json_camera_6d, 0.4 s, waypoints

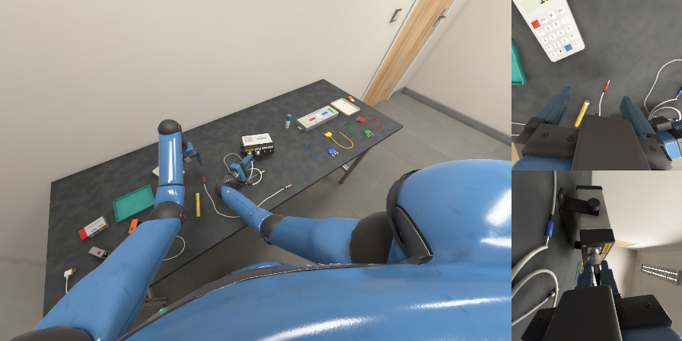R -27 -62 884, 55 -67 50, -28 -71 -65, 18. L -314 -21 807, 0 58 82, 90 -35 25, 94. Camera 771, 0 -58 -82
{"right": {"position": [-0.027, -0.062, 0.884], "rotation": [-0.788, -0.215, 0.576, -0.282, -0.707, -0.649], "gripper": 0.018}, "left": {"position": [-0.314, -0.021, 0.807], "rotation": [-0.429, -0.737, 0.522, 0.903, -0.350, 0.248], "gripper": 0.094}}

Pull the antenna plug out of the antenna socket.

{"right": {"position": [-0.029, -0.072, 0.894], "rotation": [-0.791, -0.214, 0.573, -0.280, -0.706, -0.650], "gripper": 0.015}, "left": {"position": [-0.314, -0.021, 0.808], "rotation": [-0.429, -0.737, 0.523, 0.903, -0.350, 0.248], "gripper": 0.094}}
